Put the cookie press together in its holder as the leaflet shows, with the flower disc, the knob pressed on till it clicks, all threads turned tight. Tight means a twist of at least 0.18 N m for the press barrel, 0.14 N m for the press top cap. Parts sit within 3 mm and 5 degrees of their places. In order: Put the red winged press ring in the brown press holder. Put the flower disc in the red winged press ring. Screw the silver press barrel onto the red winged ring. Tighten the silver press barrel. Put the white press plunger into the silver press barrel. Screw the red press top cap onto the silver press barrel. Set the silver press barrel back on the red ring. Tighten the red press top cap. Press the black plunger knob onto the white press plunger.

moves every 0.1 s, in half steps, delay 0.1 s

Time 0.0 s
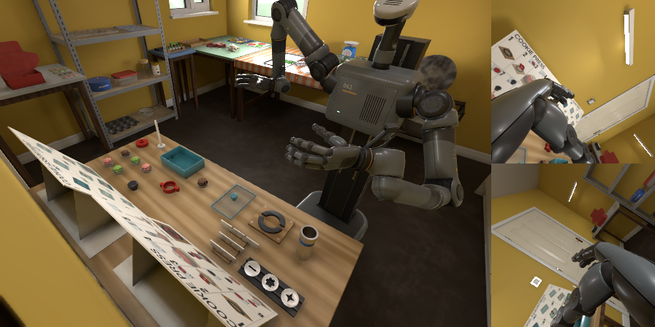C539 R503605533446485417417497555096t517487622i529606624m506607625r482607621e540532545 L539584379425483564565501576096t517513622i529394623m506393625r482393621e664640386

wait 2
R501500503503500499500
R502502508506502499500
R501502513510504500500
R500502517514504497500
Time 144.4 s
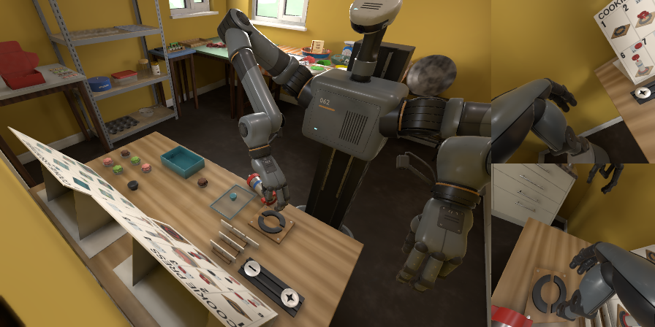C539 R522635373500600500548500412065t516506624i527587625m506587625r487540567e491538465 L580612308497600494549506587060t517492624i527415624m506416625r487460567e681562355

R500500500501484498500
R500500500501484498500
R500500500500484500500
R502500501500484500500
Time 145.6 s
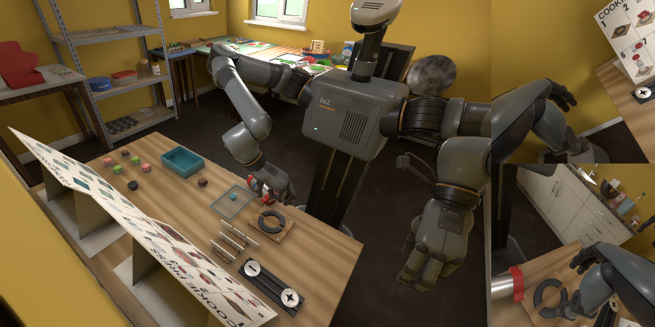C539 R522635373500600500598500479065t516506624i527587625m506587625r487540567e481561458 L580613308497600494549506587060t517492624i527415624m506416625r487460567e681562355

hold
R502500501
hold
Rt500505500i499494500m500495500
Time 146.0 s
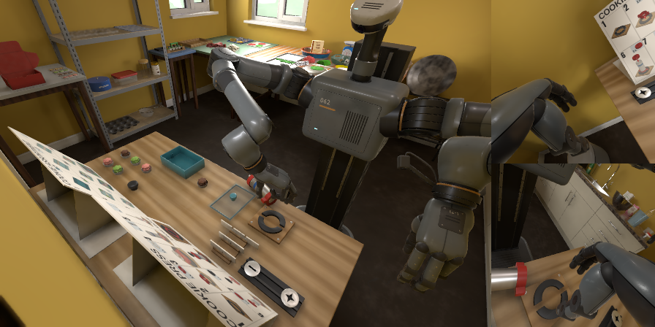C539 R522635373500600500599500488065t516506624i527587625m506587625r487540567e481563454 L580612308497600494549506587060t517492624i527415624m506416625r487460567e681562355

Rt500510500i499489500m500489500
Rt500511500i499488500m500488500
Rt500509500i500495500m500495500
Rt500503500i500497500m500496500
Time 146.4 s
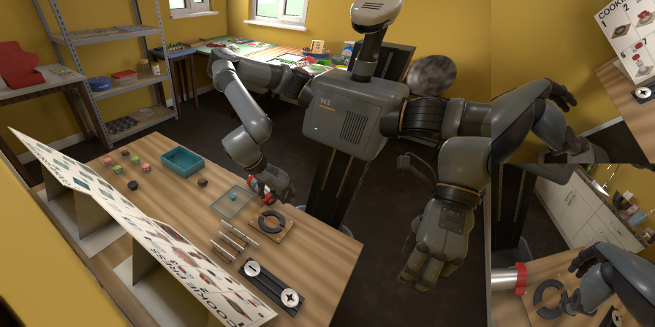C539 R522635373500600500599500488044t517516624i526576625m506576625r487540567e481563454 L580612308497600494549506587060t517492624i527415624m506416625r487460567e681562355

Rt500502500m500498500
Rt501503499i500496500m500496499r500500499
Rt500501500i500499500m500499500r500500499
R500500500500508500500r500501500
R500502500500522500500m500501500r500500501
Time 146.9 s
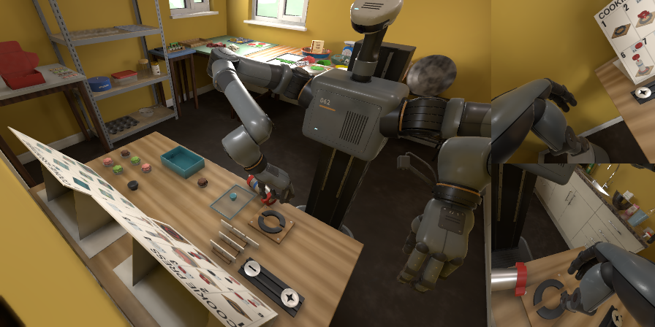C539 R522635373500600500599500487038t517519624i526573625m506573625r487540566e481563454 L580612308497600494549506587060t517492624i527415624m506416625r487460567e681562355

R500502500500526500500
hold
hold
hold
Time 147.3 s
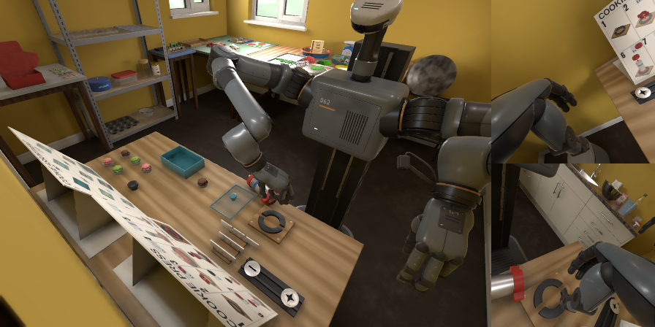C539 R522635373500600500597500474039t517519624i526574625m506574624r487540567e481562457 L580612308497600494549506587060t517492624i527415624m506416625r487460567e681562355

R500502500500514500500e502488511
R501502503500526500500
R501498503500520500500
hold
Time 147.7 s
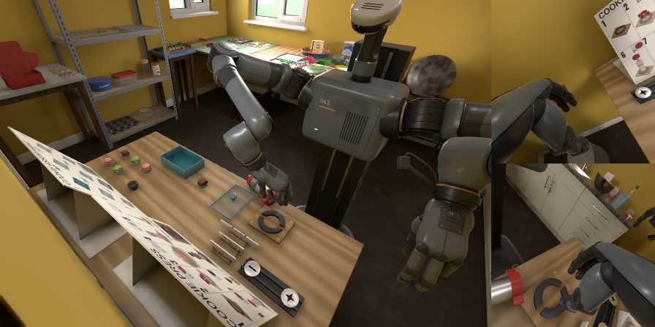C539 R522635373500600500593500463039t517519624i526574625m506574624r487540567e481560459 L580612308497600495549506587060t517492624i527415624m506416625r487460567e681563355

hold
hold
hold
R502500501500514500500
